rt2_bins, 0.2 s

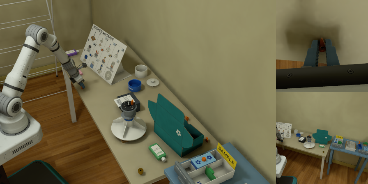R 616 117 25, 35 -6 -94, -16 -99 0, 13. Base. Camera -398 -1410 1409, 56 54 -62, 70 -71 1

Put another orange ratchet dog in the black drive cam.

0 127 127 134 128 128 128 239 128 128 128
